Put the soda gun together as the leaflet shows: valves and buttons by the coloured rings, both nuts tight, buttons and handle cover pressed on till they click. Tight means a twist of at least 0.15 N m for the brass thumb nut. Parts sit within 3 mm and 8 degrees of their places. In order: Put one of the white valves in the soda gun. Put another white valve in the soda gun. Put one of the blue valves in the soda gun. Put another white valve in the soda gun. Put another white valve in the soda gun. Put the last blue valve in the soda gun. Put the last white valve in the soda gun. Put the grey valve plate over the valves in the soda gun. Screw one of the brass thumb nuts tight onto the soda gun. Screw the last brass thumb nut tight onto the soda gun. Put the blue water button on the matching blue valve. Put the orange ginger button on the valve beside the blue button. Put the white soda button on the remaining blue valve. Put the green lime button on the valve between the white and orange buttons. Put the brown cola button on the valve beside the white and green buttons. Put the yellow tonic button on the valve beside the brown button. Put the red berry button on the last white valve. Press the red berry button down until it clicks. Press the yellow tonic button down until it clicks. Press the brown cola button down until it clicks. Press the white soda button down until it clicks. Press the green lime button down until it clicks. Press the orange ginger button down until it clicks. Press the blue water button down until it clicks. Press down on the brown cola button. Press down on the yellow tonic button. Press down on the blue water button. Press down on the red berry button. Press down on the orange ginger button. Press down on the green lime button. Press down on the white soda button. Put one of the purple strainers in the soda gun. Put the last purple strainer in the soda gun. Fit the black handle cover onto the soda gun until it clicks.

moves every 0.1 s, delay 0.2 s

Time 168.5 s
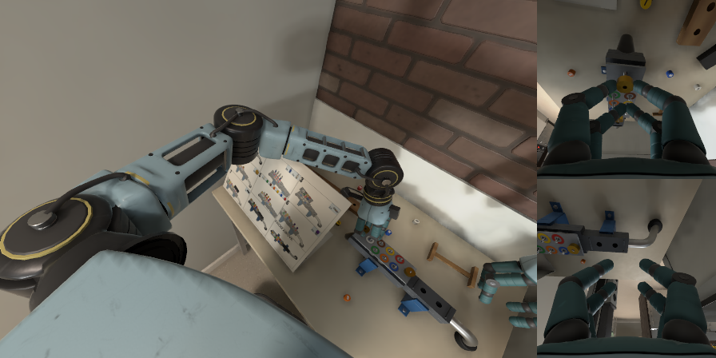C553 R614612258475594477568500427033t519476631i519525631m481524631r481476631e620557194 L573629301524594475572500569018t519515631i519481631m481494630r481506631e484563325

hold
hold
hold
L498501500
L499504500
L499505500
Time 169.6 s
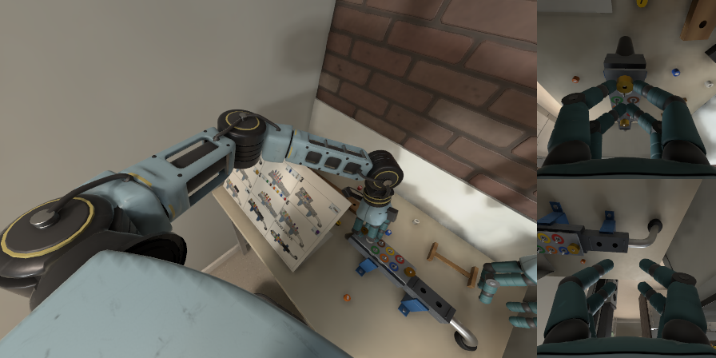C553 R614612258475594477568500427033t519476631i519525631m481524631r481476631e620557194 L572631300522594473578500562018t519515631i519481631m481494630r481506631e486565324

L498500499500513500500
L496500498501527500500
L495500497501544500500
L493500497500555500500
L492500498500564500500i500508497m500505498r500495498
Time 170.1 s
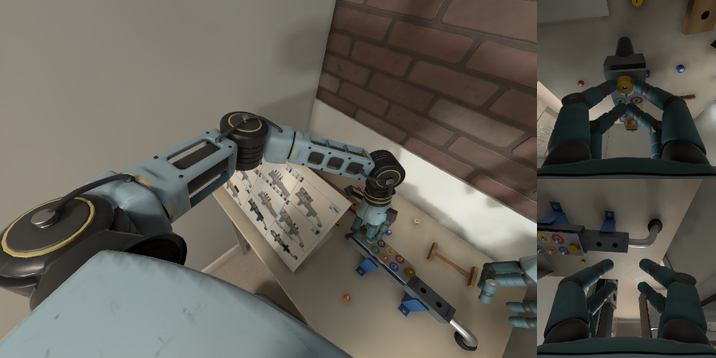C553 R614612258475594477569500427033t519476631i519525631m481524631r481476631e620557194 L572632300519594471584500554018t519515631i519481631m481494630r481506631e487565323

L491500499500568500500i500509496m500506497r500494497
L491500500500571500500t500496499i500510496m500508497r500492497
L491499501500572500500t500495499i500511496m500509496r500491496
L492499502500572500500t500494498i500512496m500510495r500490495
L492499504500572500500t500493497i500513495m500511494r500489494
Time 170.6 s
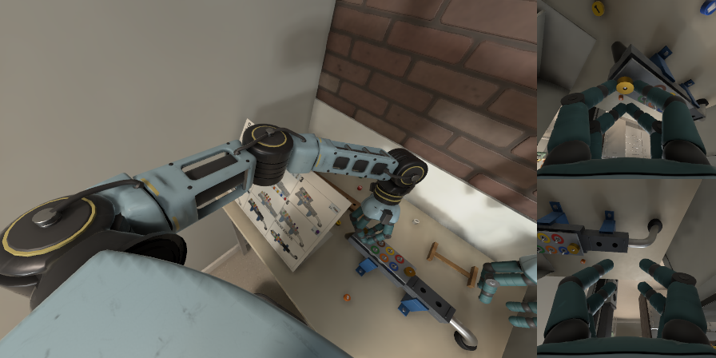C553 R614612258475594477569500427033t519476631i519525631m481524631r481476631e620557195 L569632300489594468595500467017t519515631i519481630m481494630r481506630e498566314

L493499505500572500500
L494499506500572500500t500493498m500511495
L496499507501572500500r500489495
L497499507501572500500
L498499507501572500500
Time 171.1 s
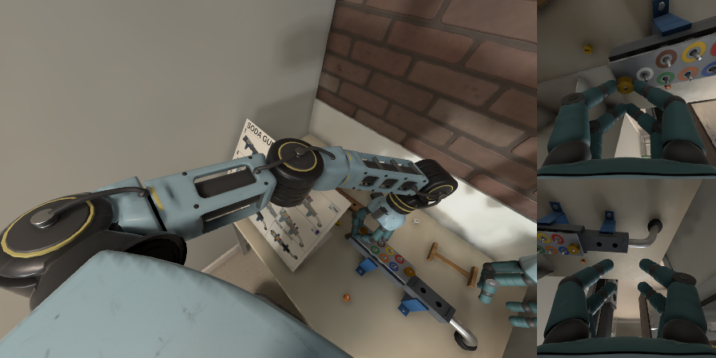C553 R614612258475594477569500427033t519476631i519525631m481524631r481476631e619557195 L566632302468594487537500407017t518515630i519482630m481494630r481506630e508564301

L500499507501572500500
L501499507500572500500e490491518
L502499506500572500500
L504499506500572500500
L505499504500571500500
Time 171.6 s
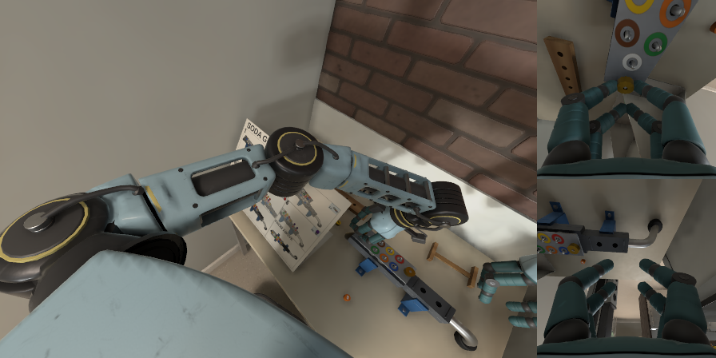C553 R614612258475594477568500427033t519476631i519525631m481524631r481476631e619557194 L566632306474594522437500423017t518515631i519482630m481494630r481506630e507560303

L505499503500569500500
L505500502500565500500
L504499501500556500500
L503499500501545500500
L502499499501529500500
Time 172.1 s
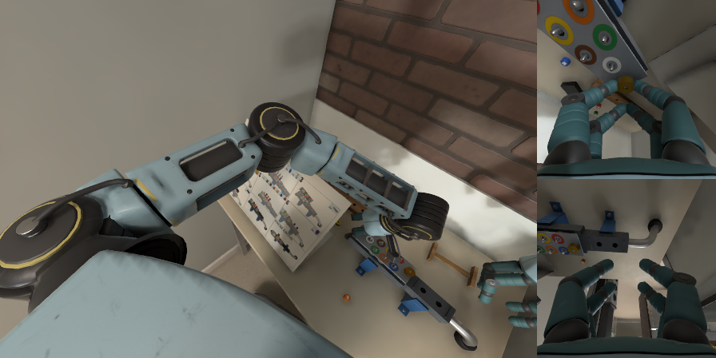C553 R614612258475594477568500427033t519476631i519525631m481524631r481476631e620557194 L569632307502594534400500504017t518515631i519482630m481494630r481506630e501555313

hold
L499499500500506500500
Lt500495498i499508498m500507497r500493497
Lt500497499i499505499m500504498r500496498
Li499505499
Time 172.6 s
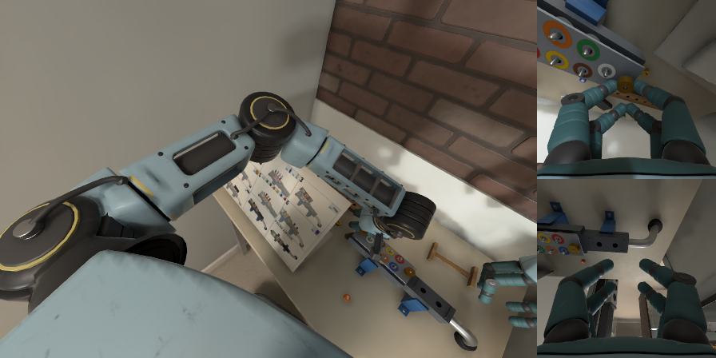C553 R614612258475594477568500427033t519476631i519525631m481524631r481476631e619557194 L570632307513594532407500537017t519515631i519482630m481494630r481506630e497553316

Lt500498500i500504499m500503499r500497499
L499499500t500499500i500502500m500501500r500499500
L499497500500498500500t500501500i500499500m500499500r500501500
L498491500500486500500t500503500i500497500m500497500r500503500
L497485500500470500500t500505500i500495500m500495500r500505500
L495486499500452500500t500509500i500491500m500486500r500514500
L493491498500438500500t500505500i500496500m500487500r500514500
L491497497500429499500i500501500m500489500
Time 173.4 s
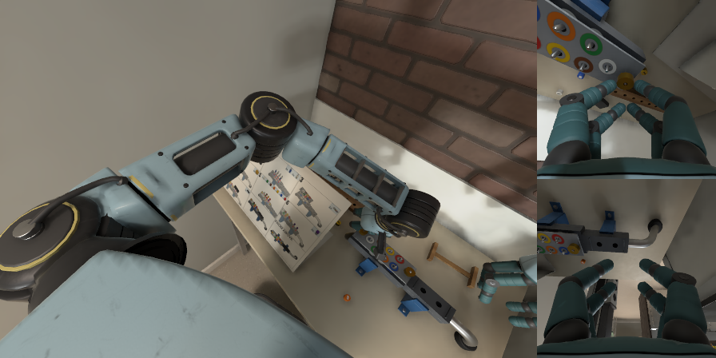C553 R614612258475594477569500427033t519476631i519525631m481524631r481476631e620557194 L570630308509594533403500526024t519518631i519478631m481491631r481509631e498553316

L491499496500425499500
R498499500 L491500495500423500500
L492500493500422500500
L493500492500421500500
L494500491500421500500
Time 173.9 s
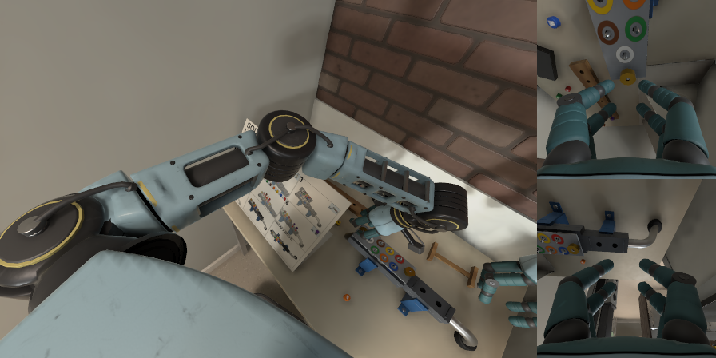C553 R614612258475594477569500427033t519476631i519525631m481524631r481476631e619557194 L567628307480594527420500440031t519523631i519476631m481477631r481523631e505557307

L496500491500421500500
L498500491500421500500
L500500492500421500500
L502500493500421500500
L503500494500421500500
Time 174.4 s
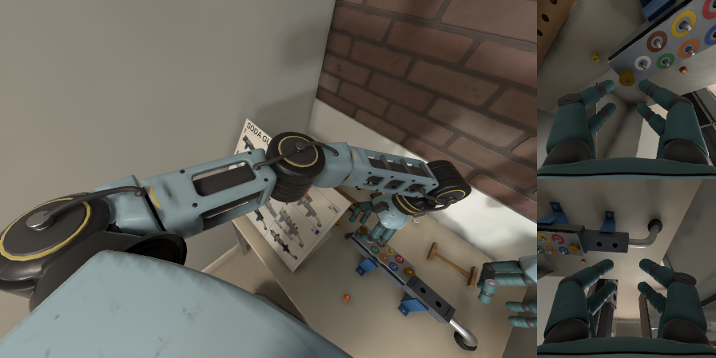C553 R614612258475594477569500427033t519476631i519525631m481524631r481476631e619557194 L566628303467594495514500401030t519523631i519477631m481477631r481523631e508562302

L504499495500421500500
L505499496499421500500
L506499497499421500500
L506499499499423500500
L506499500499427500500
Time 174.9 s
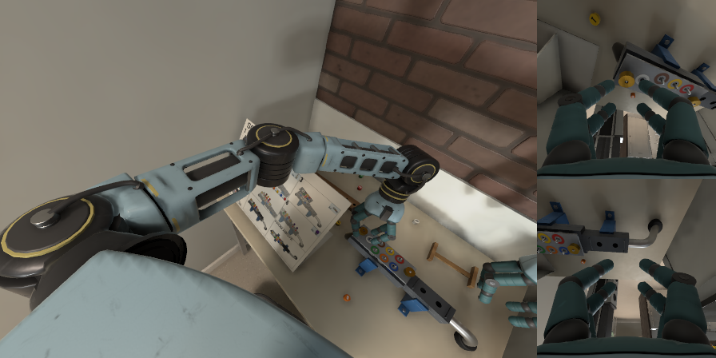C553 R614612258475594477568500427033t519476631i519525631m481524631r481476631e619557194 L568629300488594469593500463030t519523631i519477631m481477631r481523631e498564313

L504502501498437499500
L503505501498449499500
L501509501499466499500
L500509500
L499507499
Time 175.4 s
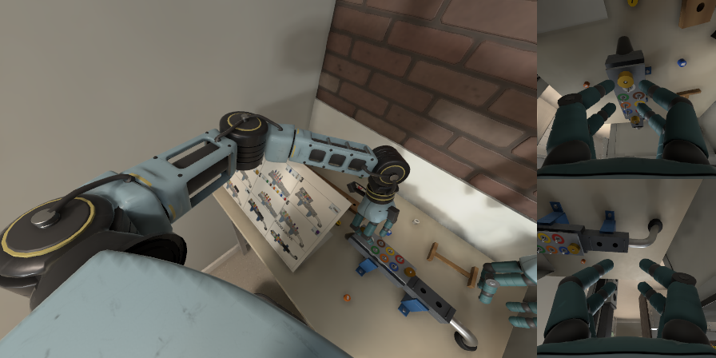C553 R614612258475594477568500427033t519476631i519525631m481524631r481476631e620557194 L572629300518594472585500553030t519523631i519477631m481477631r481523631e486565323

hold
hold
L498500500
hold
hold
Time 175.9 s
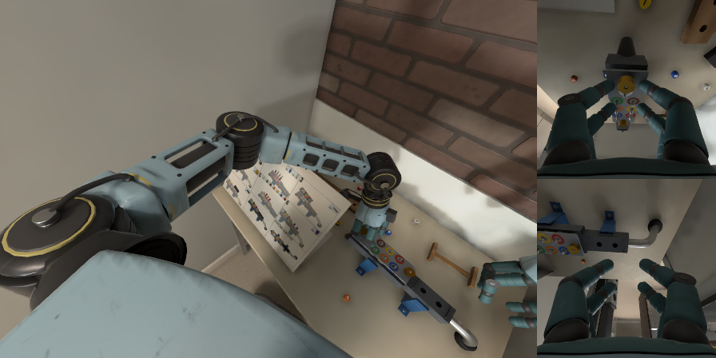C553 R614612258475594477568500427033t519476631i519525631m481524631r481476631e619557194 L572632300523594475576500566030t519523631i519477631m481477631r481523631e484566324

L499499500500501500500t500494500i500505500m500504500r500496500
L499499500500502500500
L499499500500503500500t500494500i500505500m500504500r500496500
L498500500500503500500t500496500i500504500m500504500r500496500
L498500499500504500500t500499500i500501500m500502500r500498500
L498500499500507500500t500496498i500507497m500505498r500495498
L497499498500517500500t500492496i500513495m500510496r500490496
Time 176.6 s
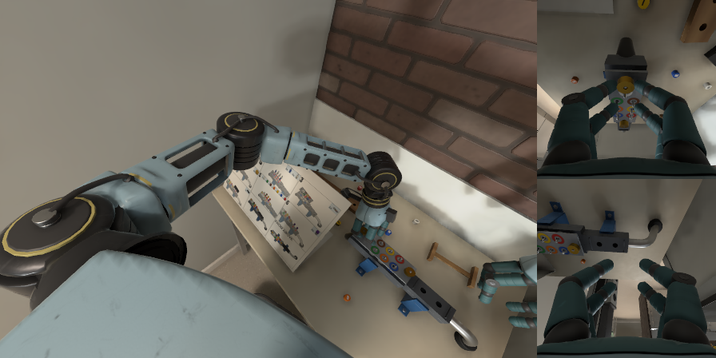C553 R614612258475594477569500427033t519476631i519525631m481524631r481476631e620557194 L572632300522594474577500564020t519517631i519481631m481481631r481519631e485566324

L496499498500528500500t500489495i500517493m500514494r500486494
L494499498500543500500t500490496i500516494m500511496r500489496
L492499498500554500500t500490497i500516494
L491499499500563500500
L491499500500568500500
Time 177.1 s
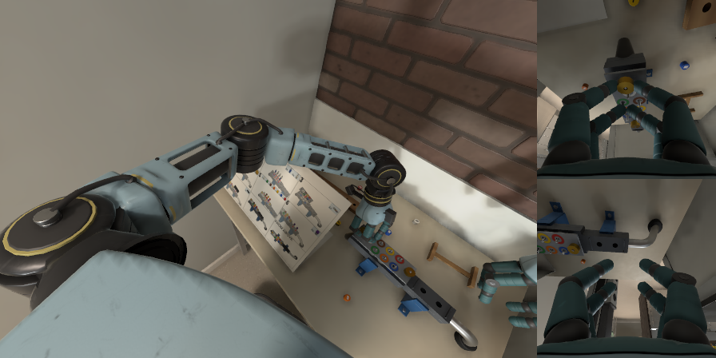C553 R614612258475594477569500427033t519476631i519525631m481524631r481476631e619557194 L571632300514594469591500542016t519515630i519483631m481493626r481507626e488567322

L491499501500571500500
L491499502500571500500
L491499504500571500500t500491497i500514495m500502500r500498500
L492499505500571500500i500513495m500501500r500499500
L493499506500572500500
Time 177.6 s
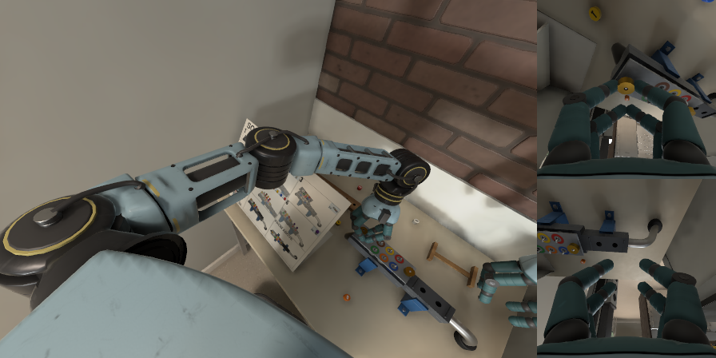C553 R614612258475594477569500427033t519476631i519525631m481524631r481476631e619557195 L568632300485594469590500456016t519515631i519483631m481493627r481506627e500566311

L494499507500572500500t500492497i500511496m500499500r500501500
L496499508500572500500t500493497i500510496
L498499508500571500500t500493498i500509497m500498501r500502501e502497496
L499499508501571500500t500492497i500510496m500501500r500499500
L501499508501571500500t500489496i500513495m500504498r500496498
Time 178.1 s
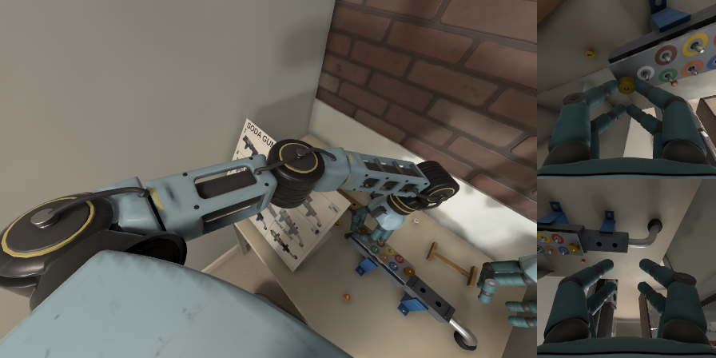C553 R614612258475594477569500427033t519476631i519525631m481524631r481476631e619557195 L566632303467594494516500401016t519516631i519483630m481492627r481508627e509564301

L502499507501571500500i500514495
L503499506500571500500i500513495
L504499505500571500500m500502499r500498499
L505499504500571500500
L506499502500569500500
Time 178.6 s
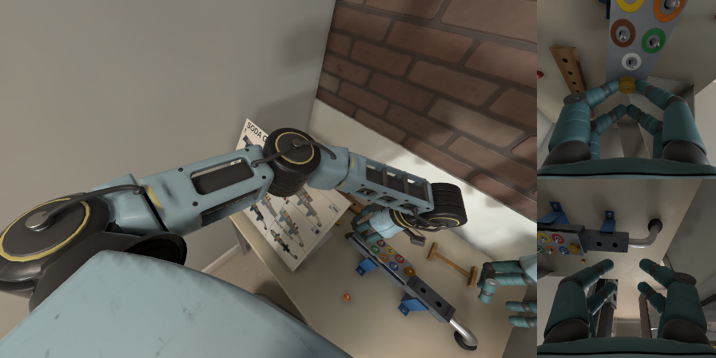C553 R614612258475594477568500427033t519476631i519525631m481524631r481476631e619557195 L567632307476594525429500430016t519516631i519484630m481493627r481507627e506561305

L505499501500564500500
L504499500499555500500
L503499500499545500500
L502499500499530500500
hold
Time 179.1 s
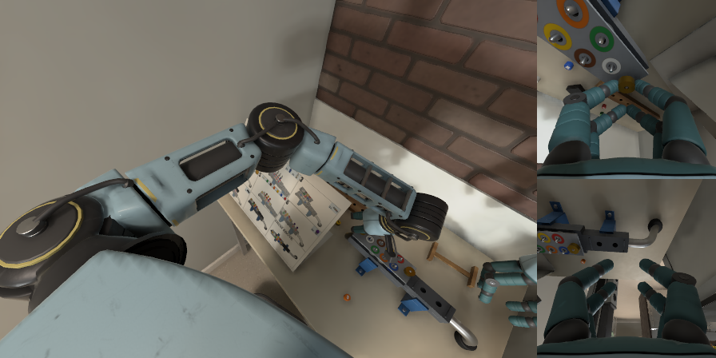C553 R614612258475594477568500427033t519476631i519525631m481524631r481476631e620557195 L570632308501594535400500504016t519516631i519484630m481493627r481507627e500555314

hold
hold
hold
L499499500
Lt499493497i501511496
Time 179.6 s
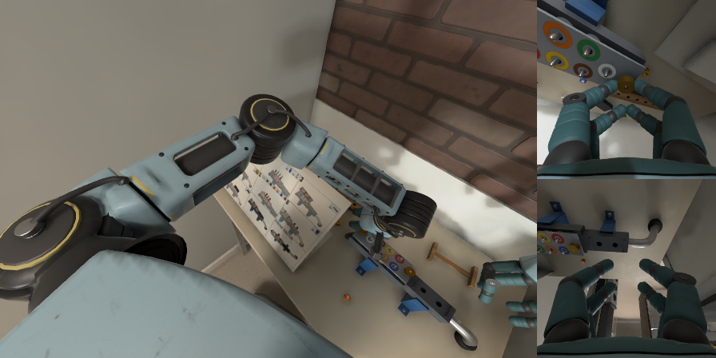C553 R614612258475594477568500427033t519476631i519525631m481524631r481476631e620557195 L571632307512594532407499537016t519515630i519483631m481493627r481507627e497554317

L499498500t500498499i500504499m500501500r500499500
L499496500500497499500t500501500i500499500m500499500r500501500
L497490500500485499500t500503500i500497500m500497500r500503500
L496485500500470499500t500505500i500495500m500495500r500505500
L493487499499452499500t500506500i500494500m500490502r500510502
L492491498499438500500i500497500m500489503r500511503
L491496497500429500500m500490503r500510503
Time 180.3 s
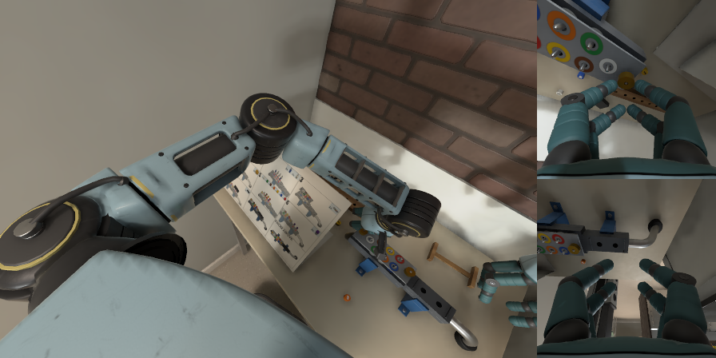C553 R614612258475594477569500427033t519476631i519525631m481524631r481476631e619557194 L571630308510594533405500531021t519518631i519481631m481491627r481508627e498553316

L491499496500424500500r500507502
L491500495501422500500m500496501
L492500493500421500500m500497501r500503501
L493500492500421500500
L495499491500421500500
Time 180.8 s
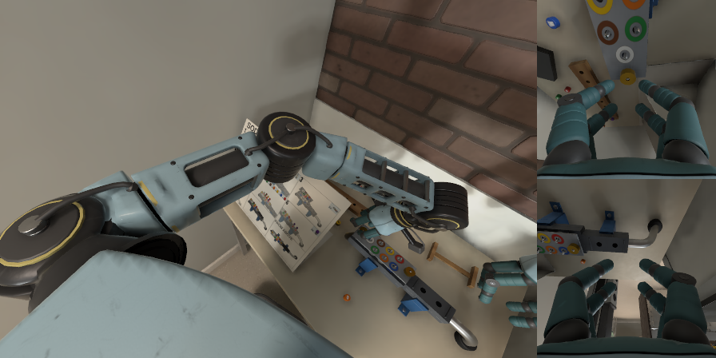C553 R614612258475594477569500427033t519476631i519525631m481524631r481476631e619557194 L567628307480594527420500440030t519523631i519477631m481479630r481521630e505557307

L496500491501421500500
L498500491501421500500
L500500492500422500500
L502500492500422500500
L503500494499421500500
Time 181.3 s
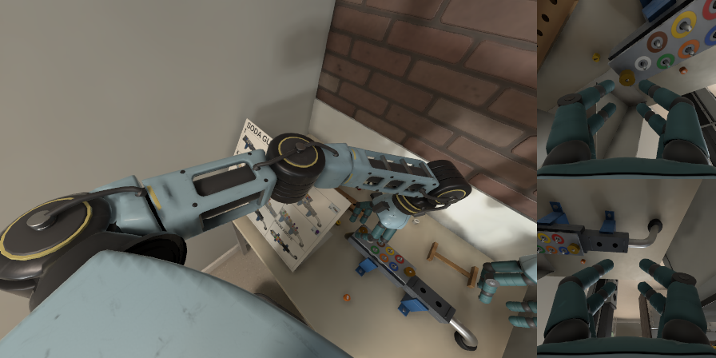C553 R614612258475594477569500427033t519476631i519525631m481524631r481476631e619557194 L566628303466594499504500400030t519523631i519477631m481477631r481523631e508562302

L504499495499421500500e469514534
L505499496499420500500e463512536
L506499498499421500500e460513533
L506499499499423500500e461508530
L505500500499427500500e465505525
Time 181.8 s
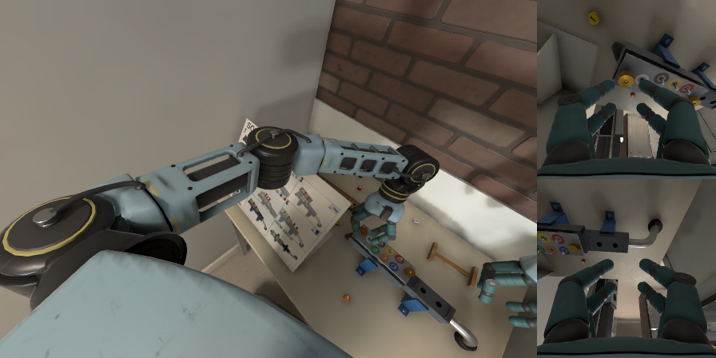C553 R614612258475594477568500427033t519476631i519525631m481524631r481476631e619557194 L568629300485594470589500454030t519523631i519477631m481477631r481523631e498566313

L504502501499436500500e473505518
L503505501499448500500e479504512
L501508501499466500500
L500510500
hold
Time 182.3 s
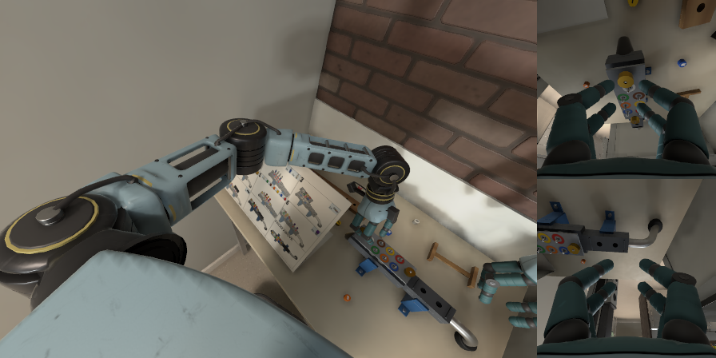C553 R614612258475594477568500427033t519476631i519525631m481524631r481476631e620557194 L572629300518594472585500553030t519523631i519477631m481477631r481523631e486568322

hold
hold
L498500500
hold
hold
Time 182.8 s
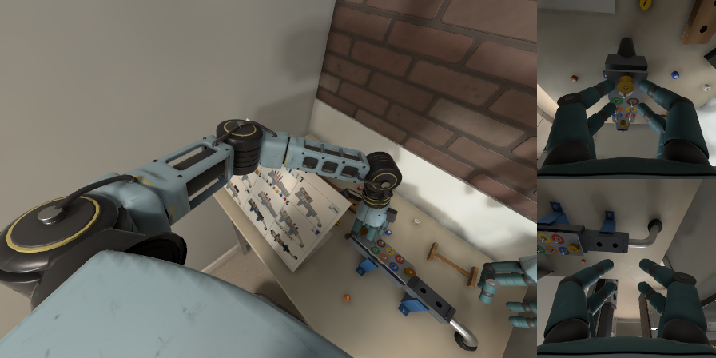C553 R614612258475594477568500427033t519476631i519525631m481524631r481476631e619557194 L572632300522594474576500566030t519523631i519477631m481477631r481523631e484569323

L498499500500501499500t499496500i500505500m500504500r500495500
L498499500500502499500
L498499500500503499500m500504500
L499500499500503500500t500496500i500505500m500504500r500496500
L499500499500504500500t500496500i500500501m500504500r500497500
L498500499500507500500t501500500i500502499m500501499r500499499
L497499499500517500500t500498499i500507497m500505498r500495498
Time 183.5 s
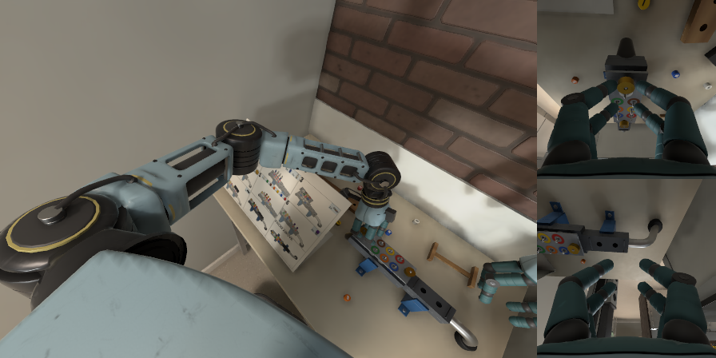C553 R614612258475594477569500427033t519476631i519525631m481524631r481476631e620557194 L572632300522594474577500564022t518519631i519481631m481481631r481518631e484570323

L496499498500529500500t500497498i500510496m500507497r500493497
L495499498500543500500t500496499i500508498m500506499r500494499
L493499498500555500500
L492499498500563500500t500496499i500509497m500503499r500497499
L491499499500568499500t500495499i500511497m500503499r500496499
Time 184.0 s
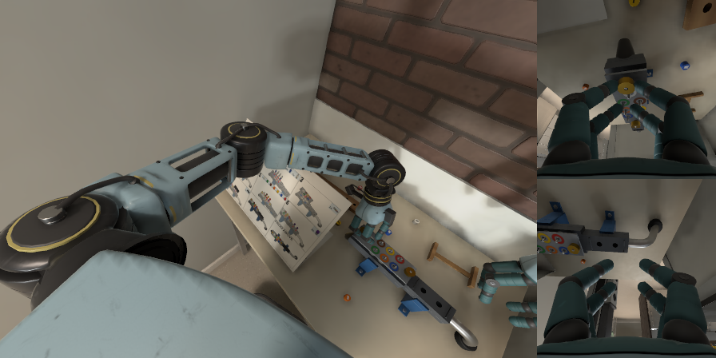C553 R614612258475594477569500427033t519476631i519525631m481524631r481476631e620557194 L571632300514594469591500542018t519517630i519483630m481488629r481511629e487570321

L491499500500570499500t500494498i500512496m500505498r500495498
L491499502500571499500t500493498i500513495m500505498r500495498
L492499503500571500500t500492497i500514494m500506497r500495497
L493499504501572500500t500491497r500495498
L494499505501572500500r500495498
